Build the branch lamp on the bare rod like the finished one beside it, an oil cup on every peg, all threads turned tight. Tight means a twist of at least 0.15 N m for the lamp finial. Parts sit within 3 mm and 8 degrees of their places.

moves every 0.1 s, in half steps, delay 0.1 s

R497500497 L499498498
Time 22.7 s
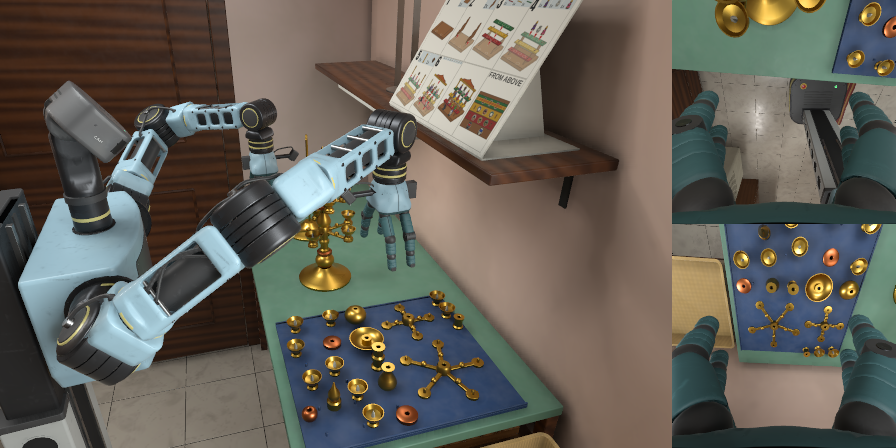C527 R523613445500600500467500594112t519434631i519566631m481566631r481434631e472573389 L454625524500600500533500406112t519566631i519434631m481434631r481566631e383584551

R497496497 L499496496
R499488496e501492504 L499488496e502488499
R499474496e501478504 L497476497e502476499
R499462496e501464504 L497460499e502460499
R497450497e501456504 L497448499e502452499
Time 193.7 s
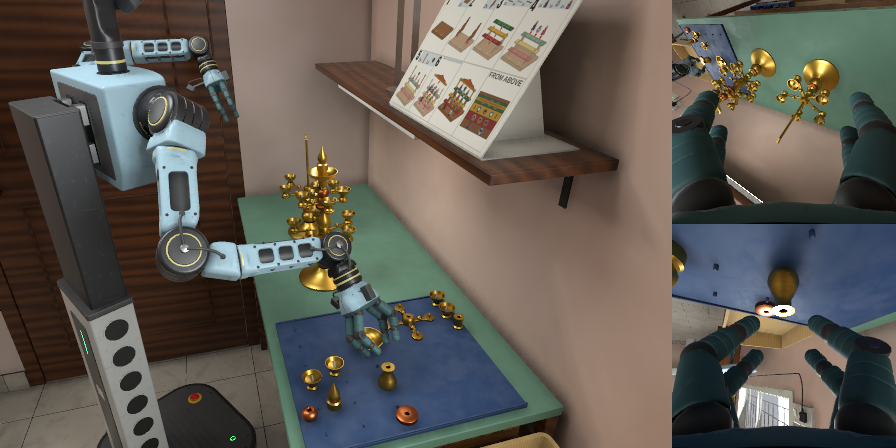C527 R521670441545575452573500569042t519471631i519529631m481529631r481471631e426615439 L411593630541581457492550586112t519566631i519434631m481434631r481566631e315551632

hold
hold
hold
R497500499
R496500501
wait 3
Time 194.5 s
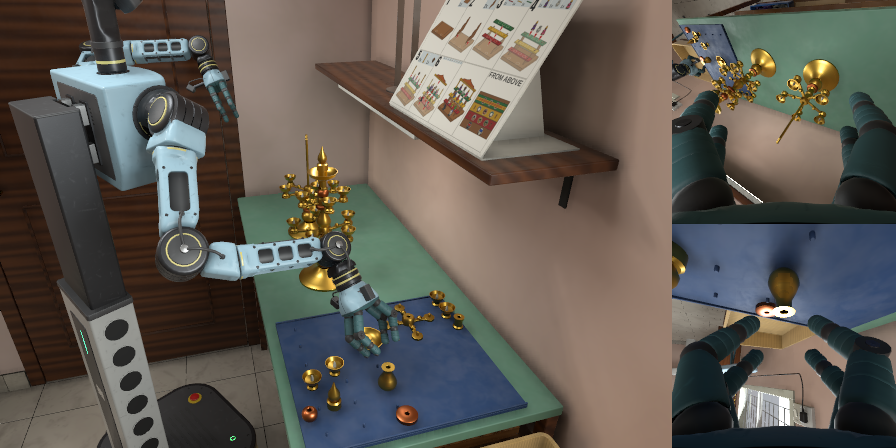C527 R521670441545575452573500569042t519471631i519529631m481529631r481471631e426615440 L411593630541581457492550586112t519566631i519434631m481434631r481566631e315551632

hold
R506510492
R512520485
R518530479
R521534476
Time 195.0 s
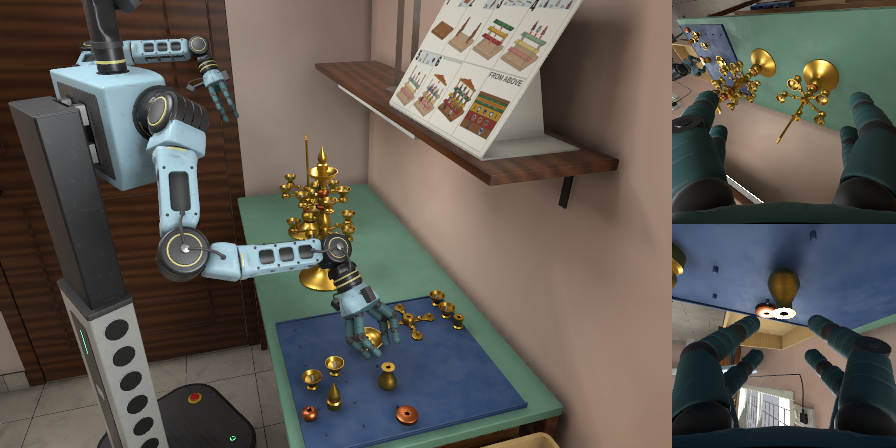C527 R522672440545575452573500568042t519471631i519529631m481529631r481471631e427615440 L411593630541581457492550586112t519566631i519434631m481434631r481566631e315551632

R521536476
R519534476
R515526482
R510518486
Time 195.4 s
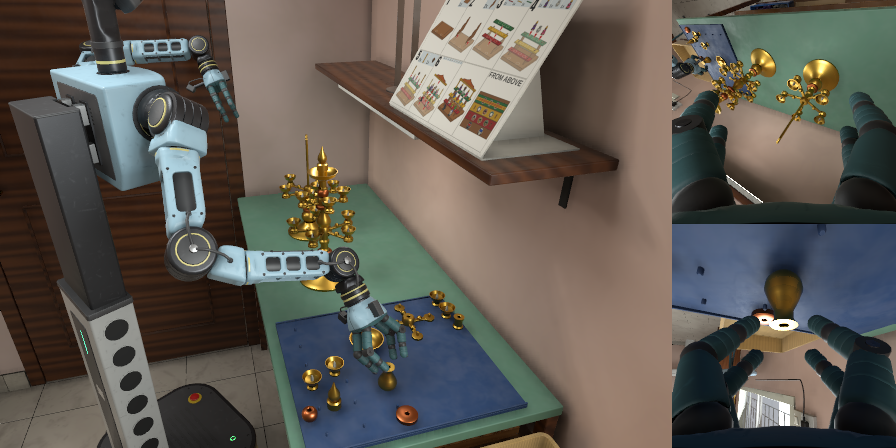C527 R526678436545575452573500568042t519471631i519529631m481529631r481471631e430616441 L411593630541581457492550586112t519566631i519434631m481434631r481566631e315551632

R506510494
hold
R499500498
hold
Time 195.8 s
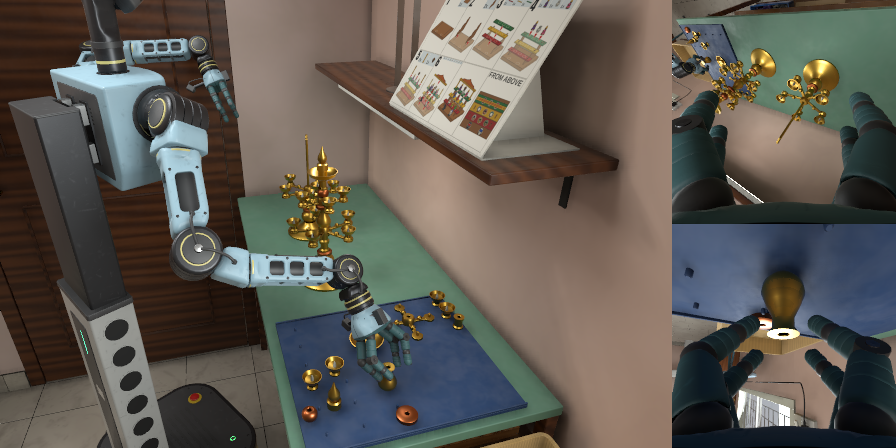C527 R527680435545575452573500569042t519471631i519529631m481529631r481471631e432616442 L411593630541581457492550586112t519566631i519434631m481434631r481566631e315551632

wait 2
R497500499t500505500i500495500m500495500r500505500
R497500499500498500500
R497502499500496500500t500505500i500495500m500495500r500505500
Rt500505500i500494500m500495500r500505500
R498500501500496500500t500505500i500495500m500495500r500505500
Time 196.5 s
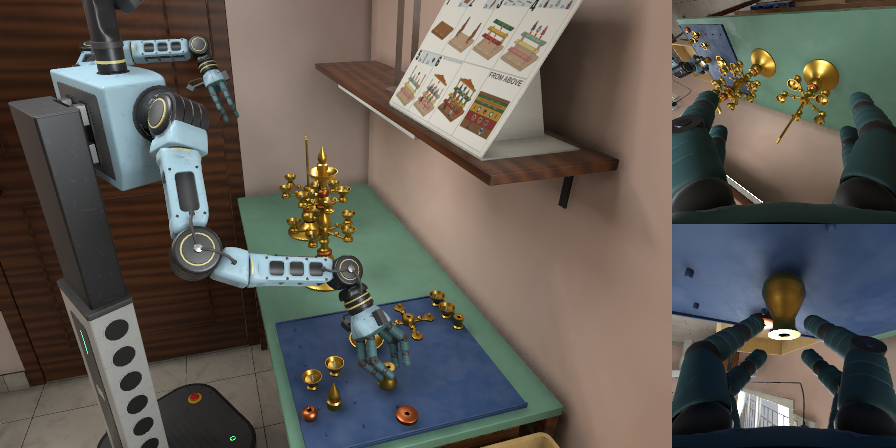C527 R527681435545575453572500569033t519476631i519525631m481525631r481475631e432616442 L411593630541581457492550586112t519566631i519434631m481434631r481566631e315551632

Rt500505500i500495500m500495500r500505500
Rt500505500i500494500m500495500r500505500
Rt500505500i500495500m500495500r500505500
Rt500505500i500495500m500495500r500505500
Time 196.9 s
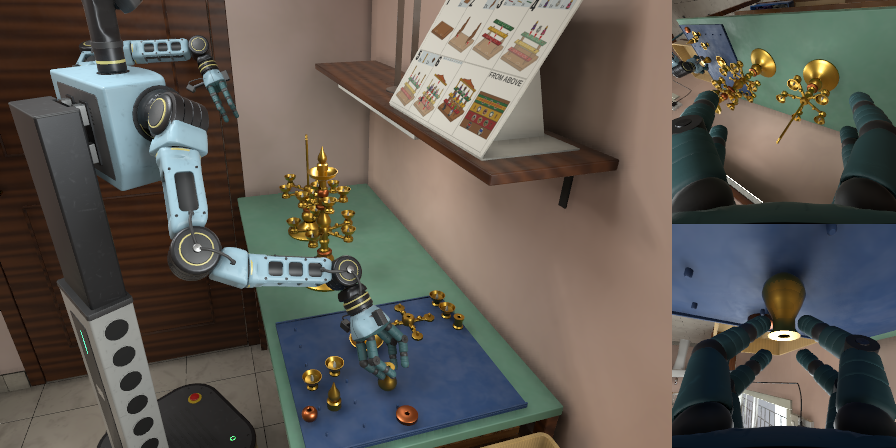C527 R527681435546575453571500570022t519481631i519519631m481519631r481480631e431616442 L411593630541581457492550586112t519566631i519434631m481434631r481566631e315551632

Rt500501500i500499500m500495500r500505500
Rm500495500r500505500
R499496498t500499499m500495500r500505500
R498476501t500505498i500493497m500496498r500504498
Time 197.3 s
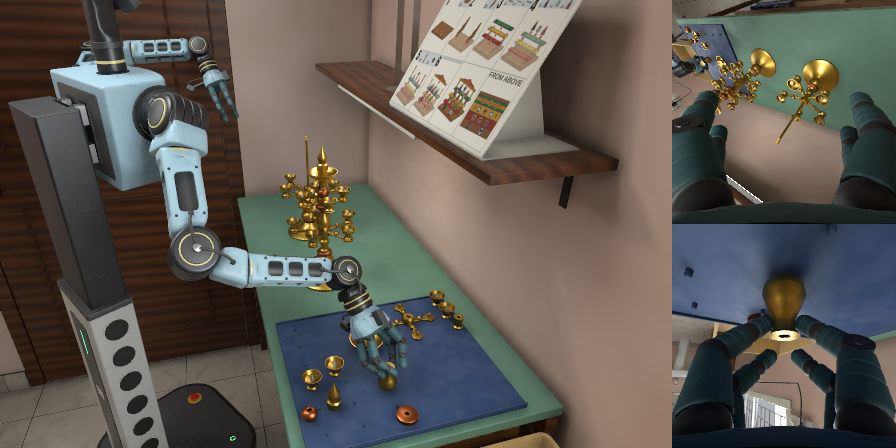C527 R527681435546576453571500570019t519483632i519518632m481514631r481486631e431616442 L411593630541581457492550586112t519566631i519434631m481434631r481566631e315551632

R497454503500498500500t500511496i500486494m500490495r500510495
R486434515503494501500t500512496i500484494m500489495r500511494
R471430532503490503500i500484494
R451434560506484506500t500511496i500483494m500493497r500507497
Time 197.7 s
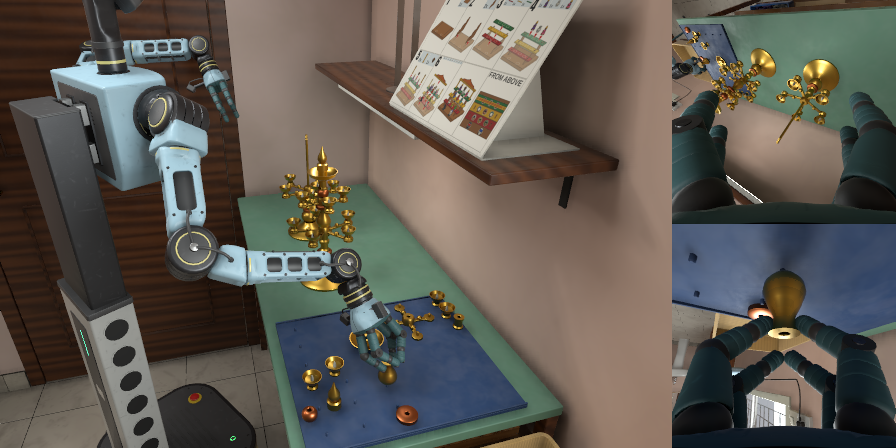C527 R527675436546576454570500571017t519484631i519517631m481507628r481493628e430614439 L411593630541581457492550586112t519566631i519434631m481434631r481566631e315551632

R434446583508478510500t500513495i500480492m500491496r500509496
R421464600511474513500t500514494i500478490m500489494r500511494
R414480605509472514500t500516494i500476489m500487493r500513493
R411494608509470514500t500517493i500474488m500486492r500515492
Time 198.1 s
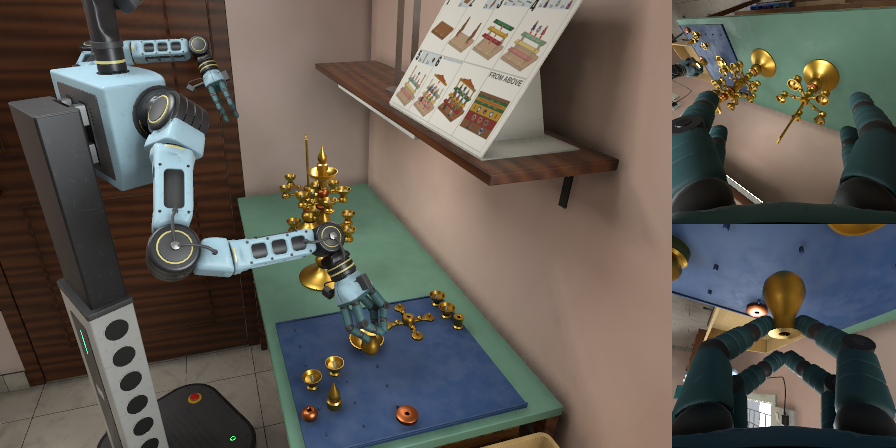C527 R518665448548580463562500579016t519485631i519517631m481506628r481494628e423612436 L411593630541581457492550586112t519566631i519434631m481434631r481566631e315551632

R411502608509470514500t500516493
R412510610509468514500e477494495
R411514608507468513500
R411518606504466511500
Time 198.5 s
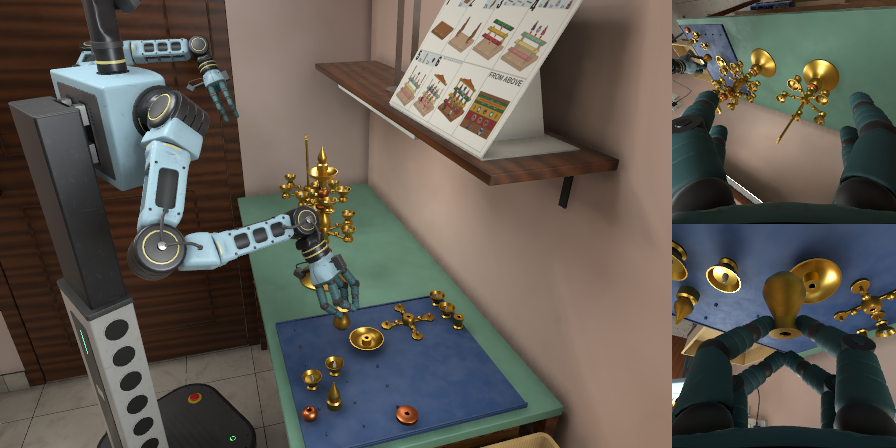C527 R505665465547584474549500587016t519485631i519517631m481505628r481495628e416611435 L411593630541581457492550586112t519566631i519434631m481434631r481566631e315551632

R409522607504466511500
R409524607503464509500
R409526607503462508500
R411526606504460505500
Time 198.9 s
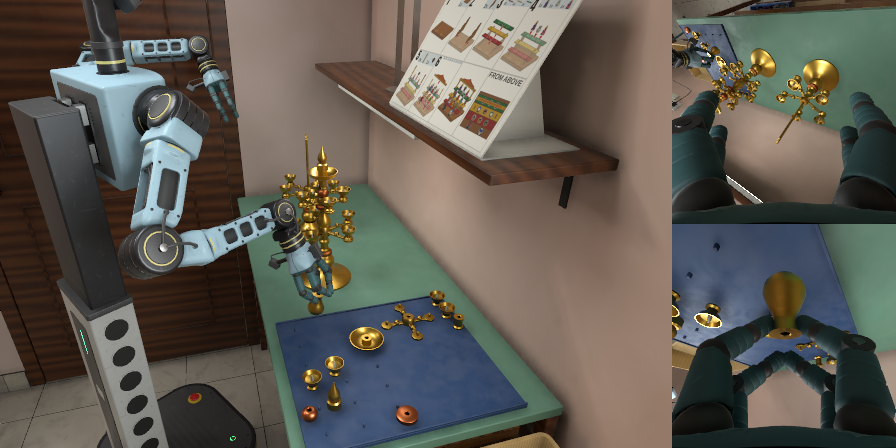C527 R488669486546588486529501596016t519485630i519517631m481505628r481495628e414611435 L411593630541581457492550586112t519566631i519434631m481434631r481566631e315551632

R412528606503458503500
R416528609503458501500
R417526613502456499500
R423522617502456499500
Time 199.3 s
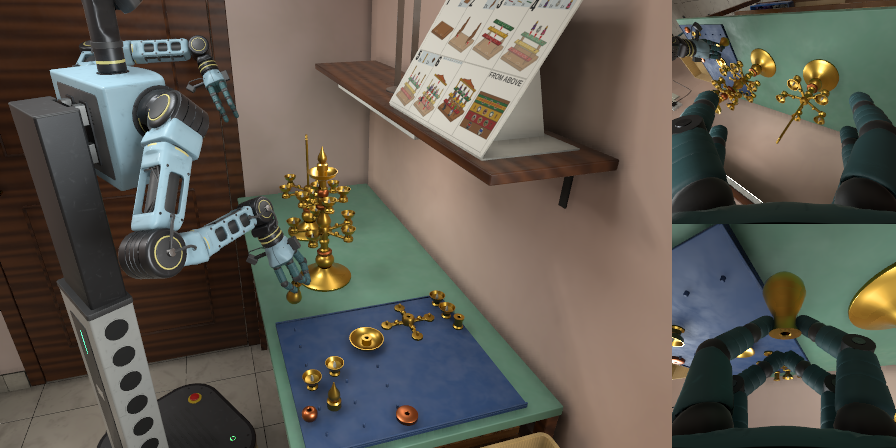C527 R474673504546589497505501600016t519485630i519517631m481505628r481495628e414614438 L411593631541581457492550586112t519566631i519434631m481434631r481566631e315551632

R428518619502454499500
R434512624502454499500
R439506626502452499500
R447498630502452499500
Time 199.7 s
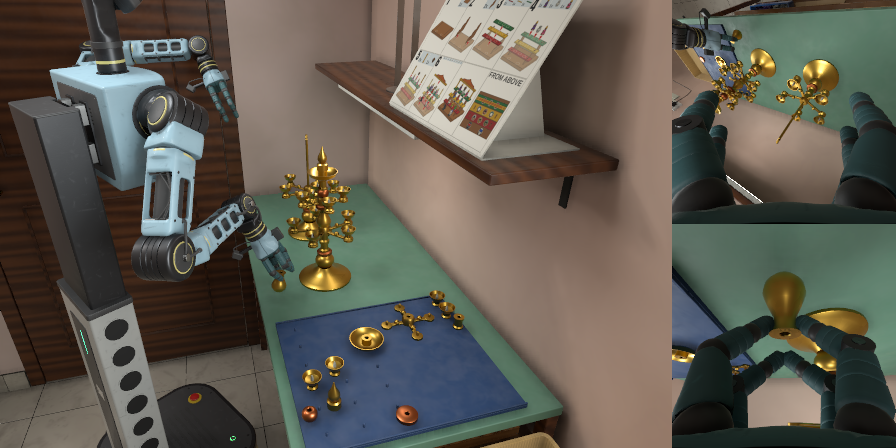C527 R462677525547588509480501598016t519485630i519517631m481505628r481495628e416620446 L411593631541581457492550586112t519566631i519434631m481434631r481566631e315551632

R454492631502452499500
R462482632504452499500
R471472633504450499500
R483460631505450496500
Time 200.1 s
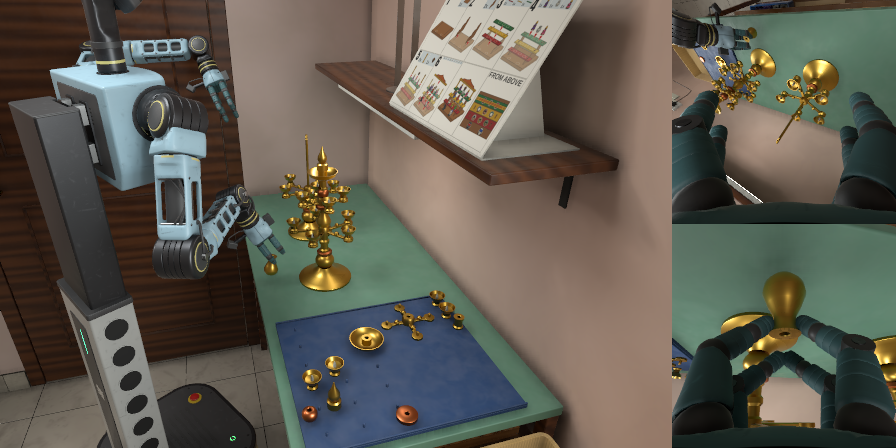C527 R454676547543588521454501589016t519485630i519517631m481505628r481495628e420627459 L411593631541581457492550586112t519566631i519434631m481434631r481566631e315551632

R496448627505450496500
R515432618507452495500
R528418607507456495500
R540404594509460495500
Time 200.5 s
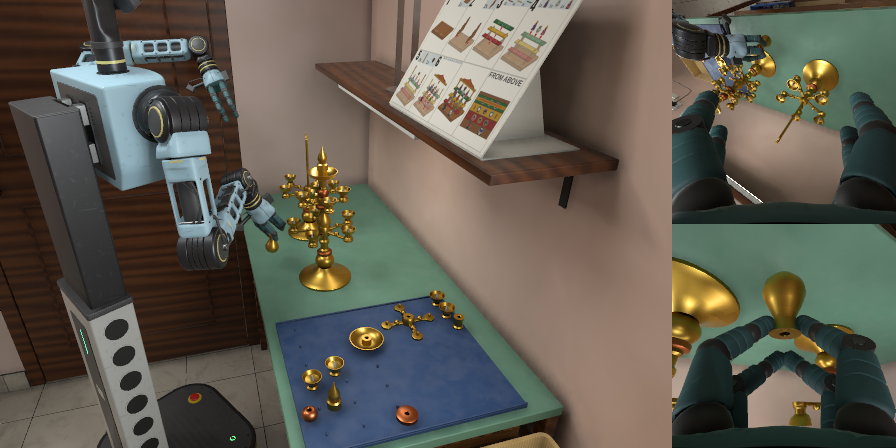C527 R453668569537586534431501573016t519485630i519517631m481505628r481495628e427631474 L411593631541581457492550586112t519566631i519434631m481434631r481566631e315551632

R547396583509464495500
R553390570509468495500e554486568
R554386561509474495500
R551382554509478497500
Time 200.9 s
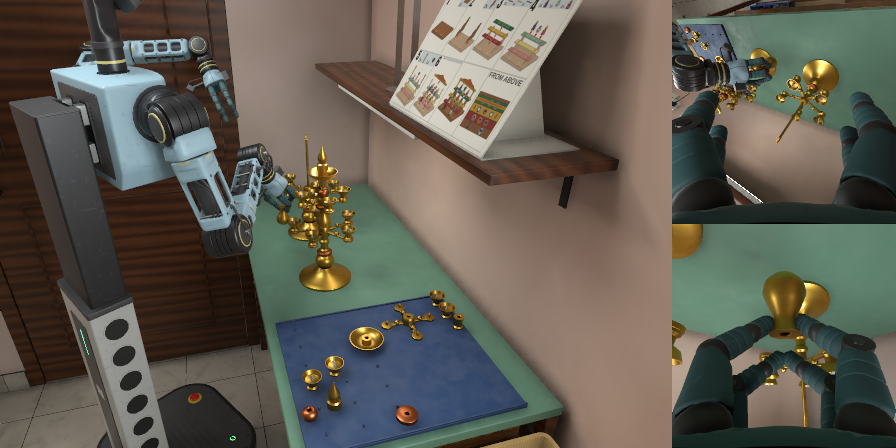C527 R459654583532584544418501558016t519485630i519517631m481505628r481495628e438630487 L411593631541581457492550586112t519566631i519434631m481434631r481566631e315551632

R548378551509480497500
R543376548509484497500
R538374548509486495500
R534372547507488495500
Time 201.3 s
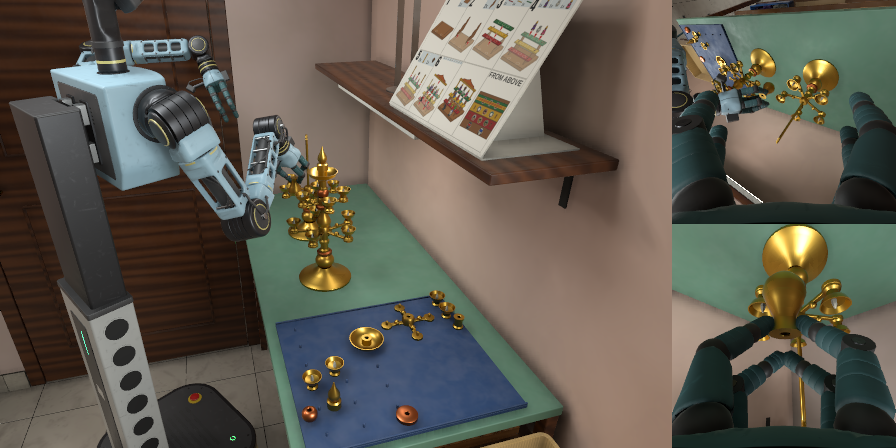C527 R469632595527580553411500545016t519485630i519517631m481505628r481495628e447625499 L411593631541581457492550586112t519566631i519434631m481434631r481566631e315551632

R529370547508488497500
R526372550506490498500e532438589
R521374554506492498500
R516382562506494498500
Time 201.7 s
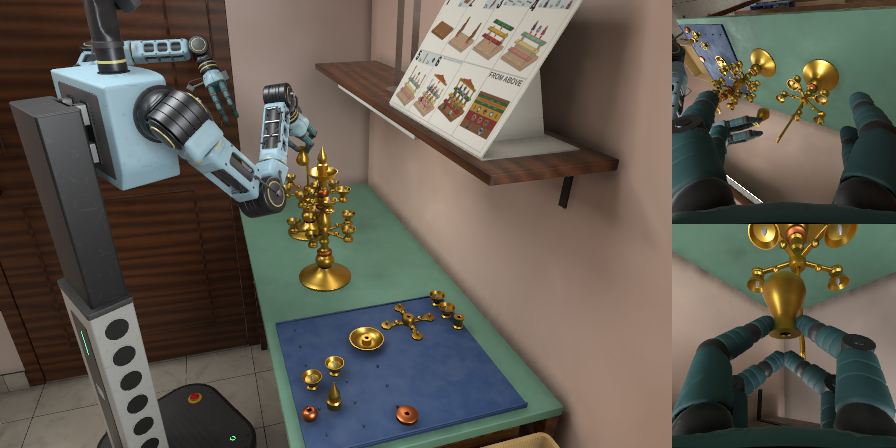C527 R474610603524578558408500539016t519485630i519517631m481505628r481495628e454616513 L411593631541581457492550586112t519566631i519434631m481434631r481566631e315551632

R508396569506494498500
R500428570506496498500
R494460566
R492492550
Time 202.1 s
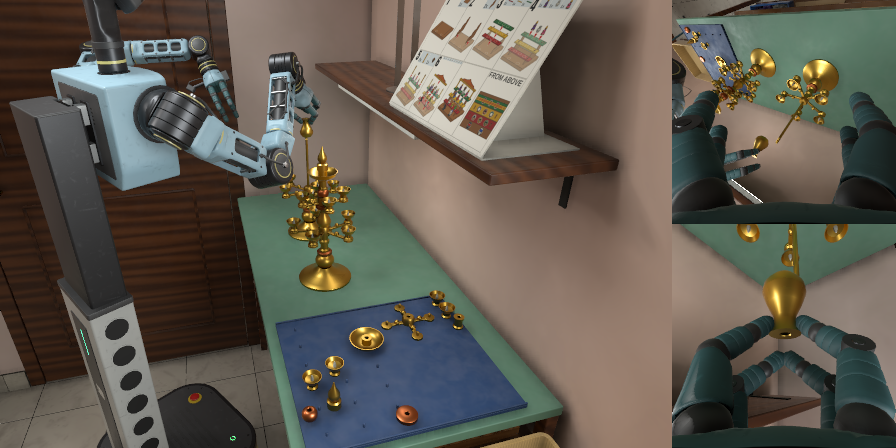C527 R476593614523577560406500535016t519485630i519517631m481505628r481495628e457603527 L411593631541581457492550586112t519566631i519434631m481434631r481566631e315551632

R494510532
R497514514
hold
R499502496
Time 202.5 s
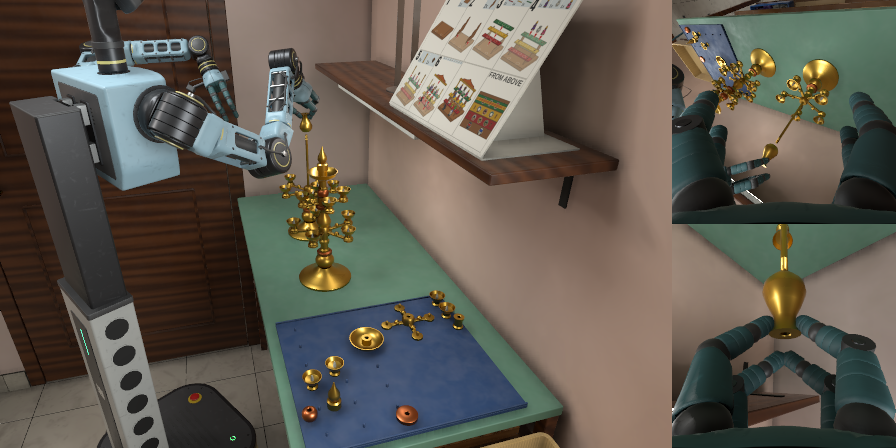C527 R475592623523576561406500535016t519485630i519517631m481505628r481495628e456599531 L411593631541581457492550586112t519566631i519434631m481434631r481566631e315551632

hold
hold
Rt500515494i500473487
hold
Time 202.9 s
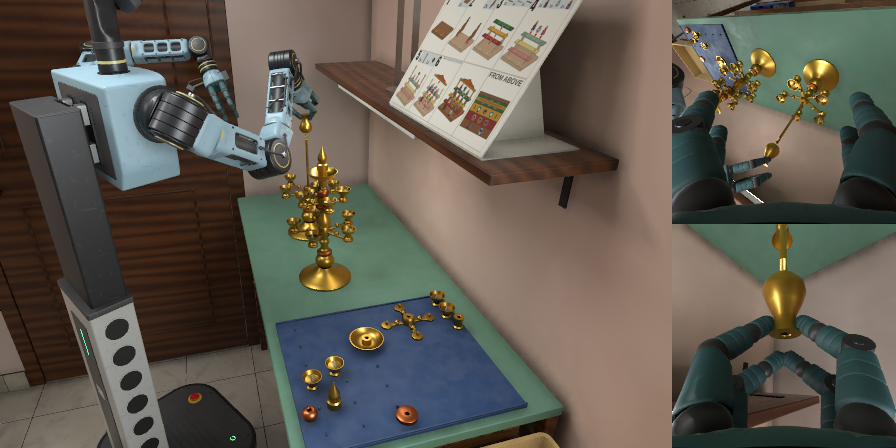C527 R475592623523576561406500535016t519485630i519517631m481505628r481495628e456600531 L411593631541581457492550586112t519566631i519434631m481434631r481566631e315551632

R501498496
R502498493
hold
hold
hold
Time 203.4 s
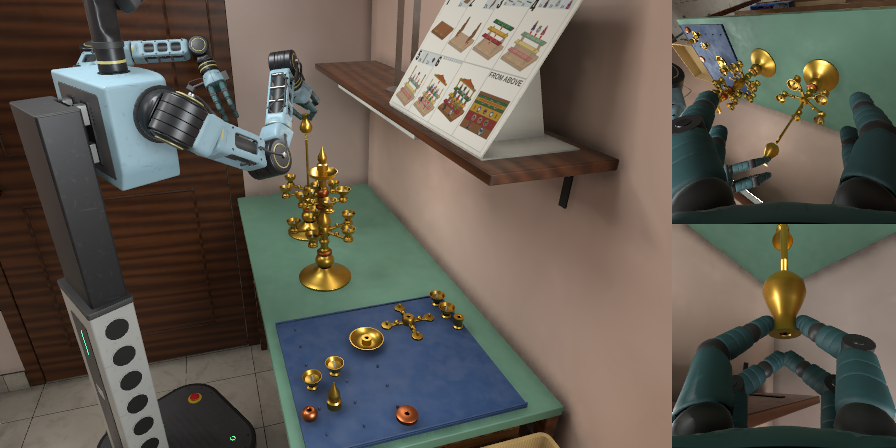C527 R475592623523576561406500535016t519485631i519517631m481505628r481495628e456600530 L411593631541581457492550586112t519566631i519434631m481434631r481566631e315551632

hold
R499500498
R501504497
R501508497
R501512496
R499512496
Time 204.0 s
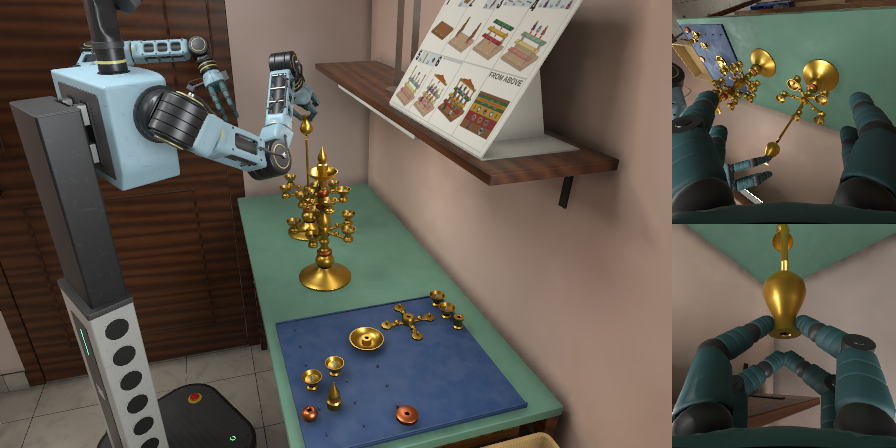C527 R476594623523576561406500535016t519485631i519517631m481505628r481495628e456600530 L411593631541581457492550586112t519566631i519434631m481434631r481566631e315551632

R498512494
R499512496
R501512496
R501510496
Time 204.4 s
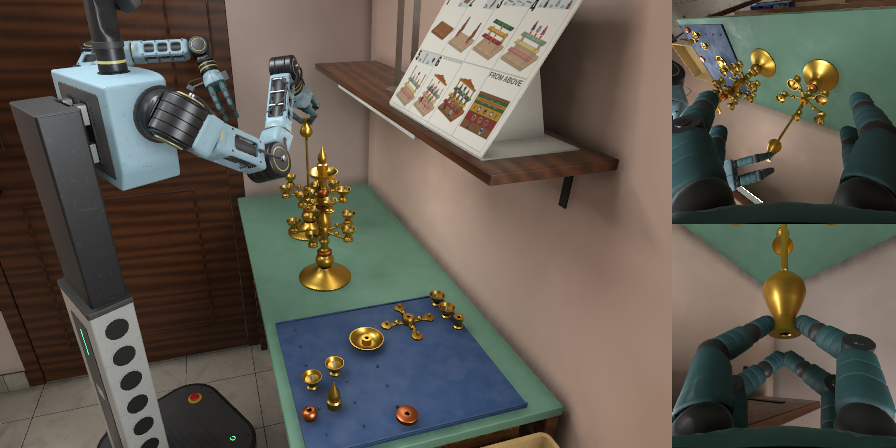C527 R475596623523576561406500535016t519485631i519517631m481505628r481495628e455602529 L411593631541581457492550586112t519566631i519434631m481434631r481566631e315551632

R501506496
R499502496
hold
hold
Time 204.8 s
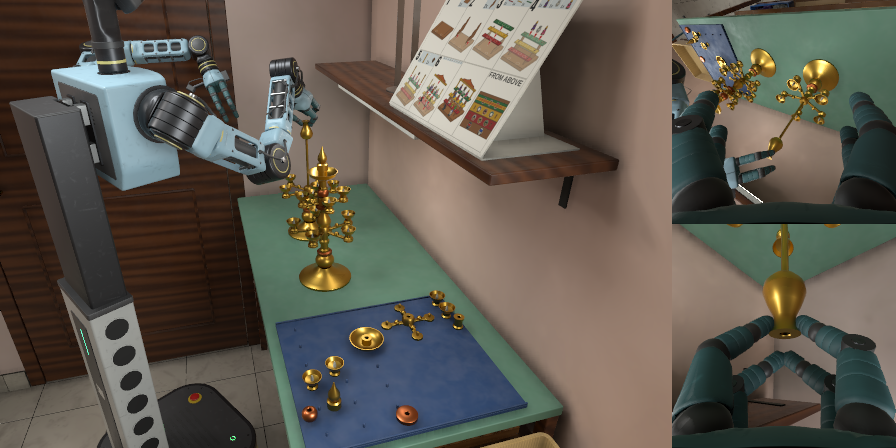C527 R476598623523576561406500535016t519485631i519517631m481505628r481495628e455602529 L411593631541581457492550586112t519566631i519434631m481434631r481566631e315551632

R499500496
R501514496
R501534496
R501558496
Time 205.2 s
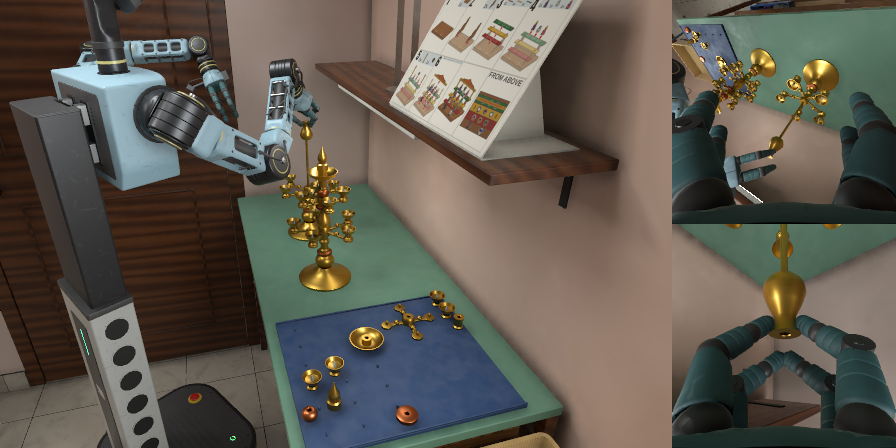C527 R476599623523576561406500535016t519485631i519517631m481505628r481495628e455603528 L411593631541581457492550586112t519566631i519434631m481434631r481566631e315551632

R501578496
R501598496e480542469
R501612496e477544466
R501618496
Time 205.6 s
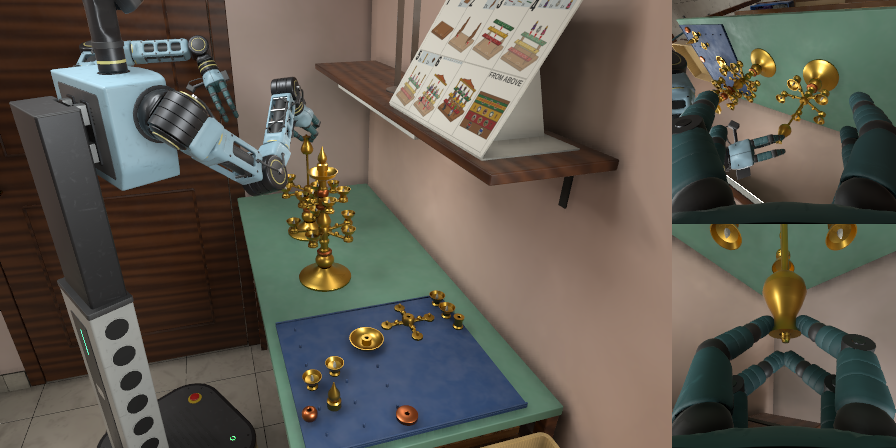C527 R476613623523576561406500535016t519485631i519517631m481505628r481495628e453608524 L411593631541581457492550586112t519566631i519434631m481434631r481566631e315551632

R501614496
R501600496
R501584496
R501562496
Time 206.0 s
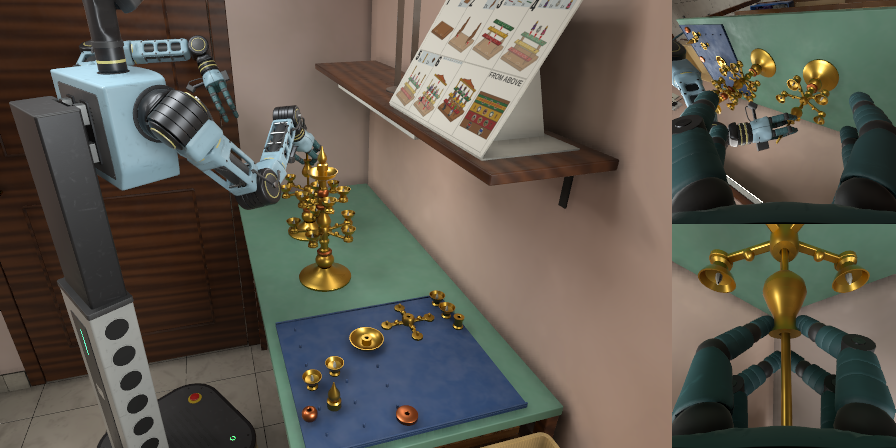C527 R476632623523576561406500535016t519485631i519517631m481505628r481495628e450615518 L411593631541581457492550586112t519566631i519434631m481434631r481566631e315551632

R501542496
R501522496
hold
hold
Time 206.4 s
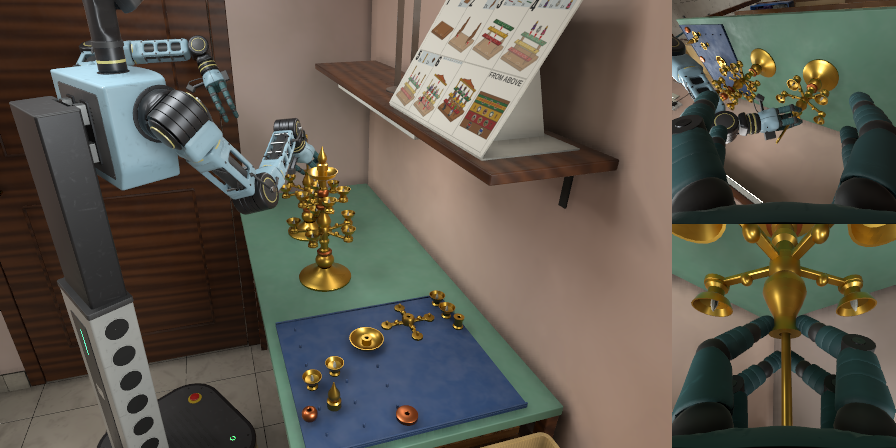C527 R476639623523576561406500535016t519485631i519517631m481505628r481495628e449617516 L411593631541581457492550586112t519566631i519434631m481434631r481566631e315551632

hold
R501498497500502500500t500507498i501486495m500493497r500507497
R501498497500504500500t501500500i500499500m500499500r500499500
R501498496500506500500t500498500i500502500m500502500r500498500
R501498496500506500500t500496500i500504500m500504500r500496500
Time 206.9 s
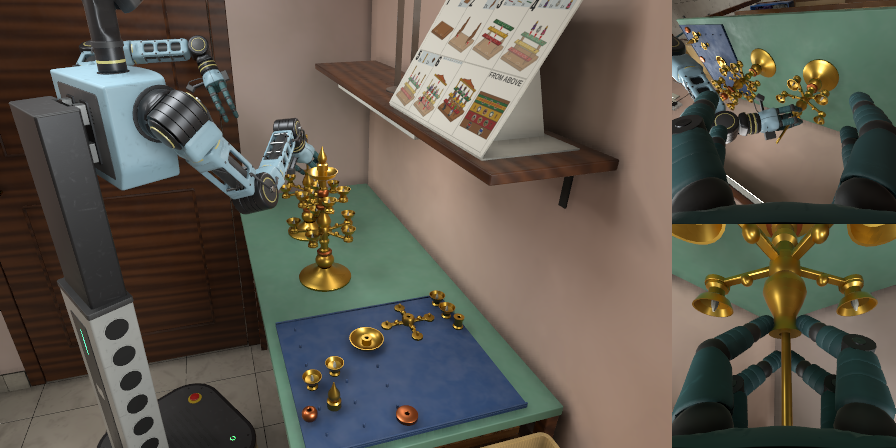C527 R476639623524576561407500536018t519484631i519518632m481506628r481493628e448617516 L411593631541581457492550586112t519566631i519434631m481434631r481566631e315551632

R499498498500506500500t499489500i500510499m500514501r500487501
R498496494t500479500i500521499m500526503r500475503
R490490478502504499500t500484500i500516499m500525502r500476502
R482482455i500510500r500482502
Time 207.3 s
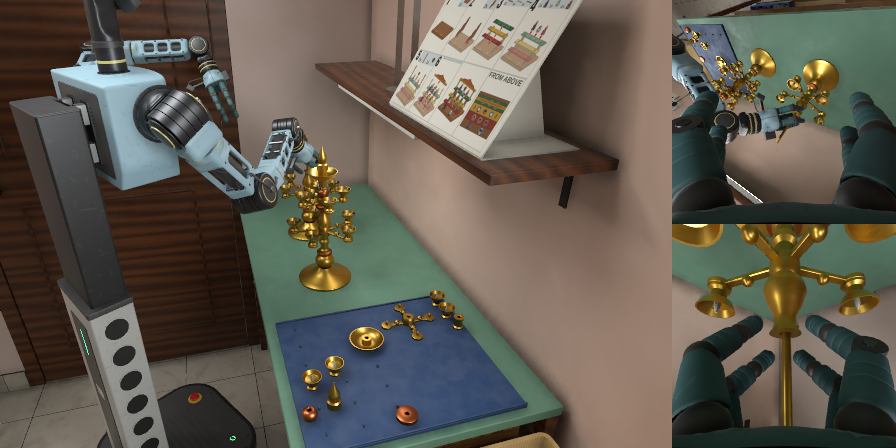C527 R476639623526576560408500539045t519470631i519531631m481522630r481478630e448617517 L411593631541581457492550586112t519566631i519434631m481434631r481566631e315551632

R475472435i500502500m500510500
R467466420500502500500r500495500
R459476409496508501500e480532445
R449496399494516502500
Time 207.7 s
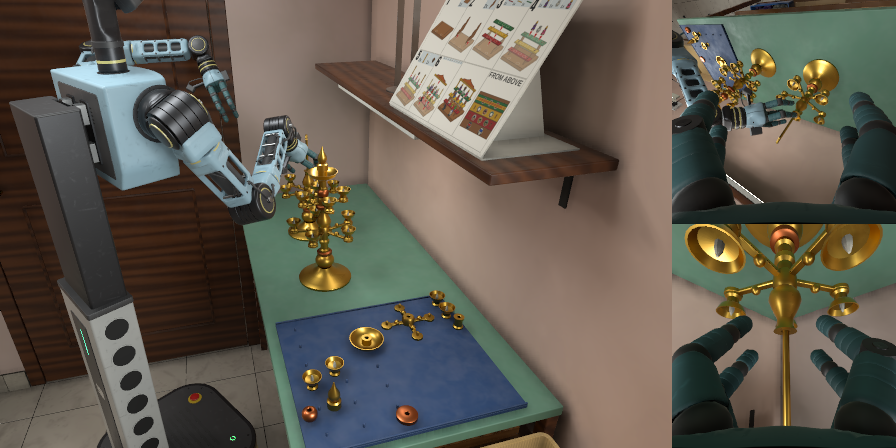C527 R472635614527575560408500540056t519464631i519536631m481535631r481466631e447621510 L411593631541581457492550586112t519566631i519434631m481434631r481566631e315551632

R441522394491526505500r500499500
R436542391487534507500
R436558391486538509500
R440566392484538510500
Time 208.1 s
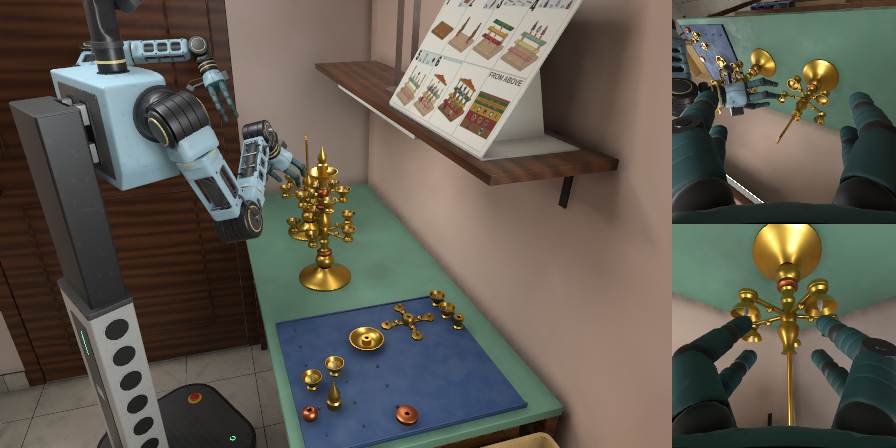C527 R461638595533579552416500554056t519464631i519536631m481536631r481464631e441627498 L411593631541581457492550586112t519566631i519434631m481434631r481566631e315551632

R444572391483536512500
R446574390482534515500
R453574387481532518500
R459574385481530519500e451502422
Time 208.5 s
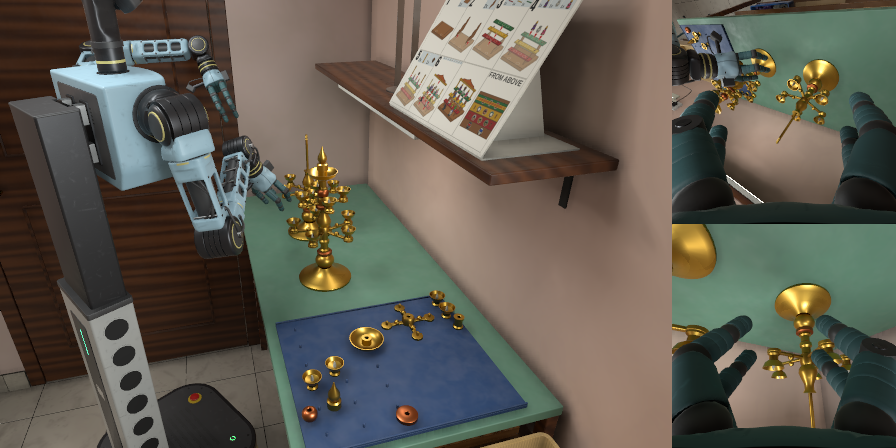C527 R452650577537585537429500570056t519464631i519536631m481536631r481464631e432631486 L411593631541581457492550586112t519566631i519434631m481434631r481566631e315551632

R470572381481528519500e456496418
R480570378482528521500
R496566376484528521500
R511564375484530521500
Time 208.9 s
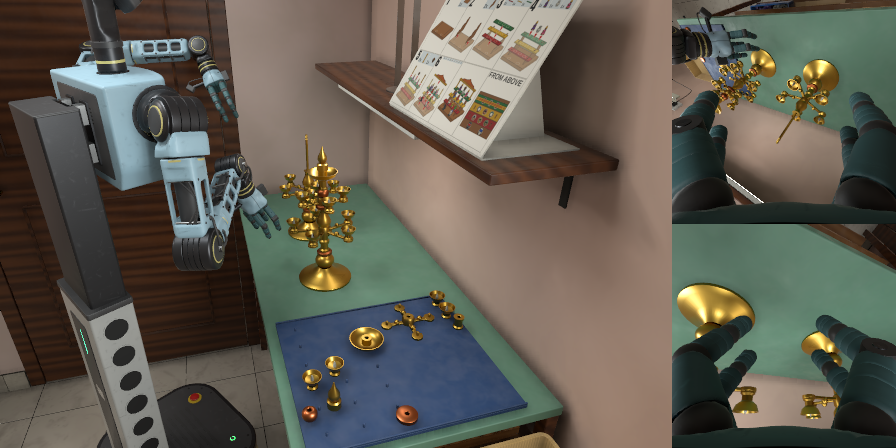C527 R446662557531592523441500581056t519464631i519536631m481536631r481464631e424631472 L411593631541581457492550586112t519566631i519434631m481434631r481566631e315551632

R528558375487534517500
R540554375491538516500
R554544379493540511500
R563538380496542508500e480464433
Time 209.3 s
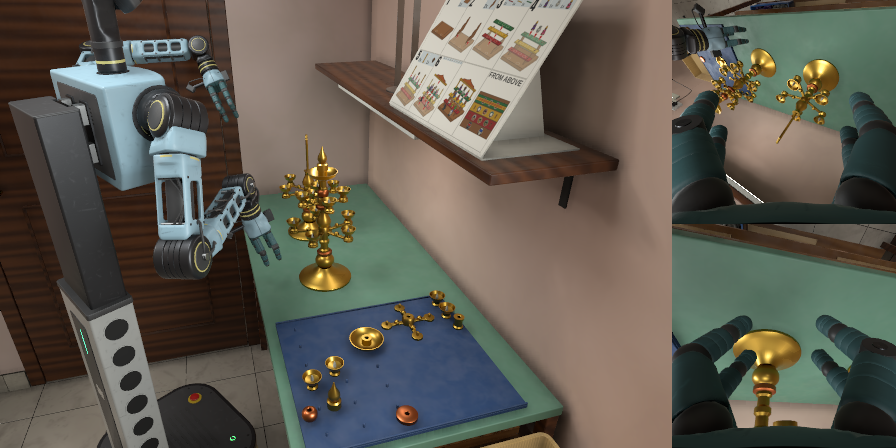C527 R451673535524596512459499591056t519464631i519536631m481536631r481464631e421626456 L411593631541581457492550586112t519566631i519434631m481434631r481566631e315551632

R573530383497544503500
R577524383497544499500
R582516386498544494500
R585510387499544492500
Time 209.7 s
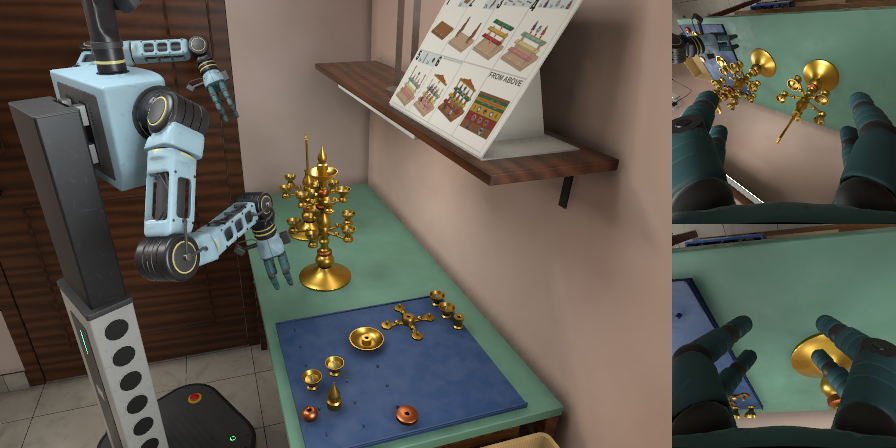C527 R463678515524597504483500599056t519464631i519536631m481536631r481464631e417620445 L411593631541581457492550586112t519566631i519434631m481434631r481566631e315551632

R587502388500542487500
R586496391500542483500
R586492391499540479500
R584490391496540476500
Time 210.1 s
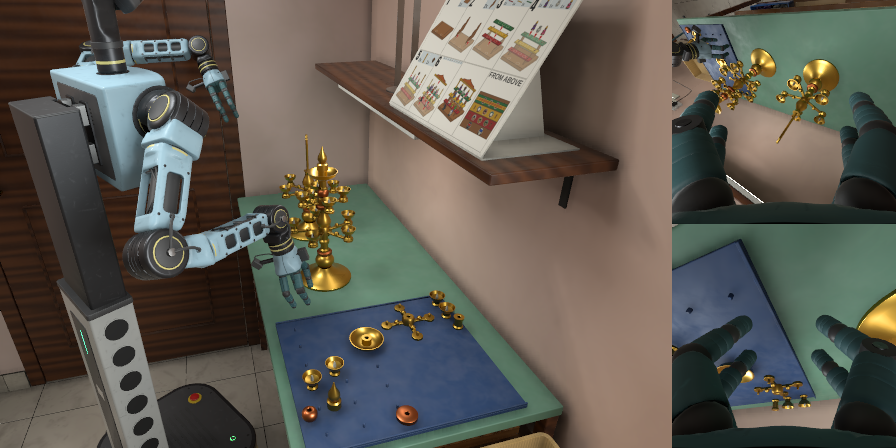C527 R478678496530595498508499600056t519464631i519536631m481536631r481464631e415614438 L411593631541581457492550586112t519566631i519434631m481434631r481566631e315551632

R584488389493538475500e479492495
R581488388492538473500
R580488384490536472500
R578490385489536470500
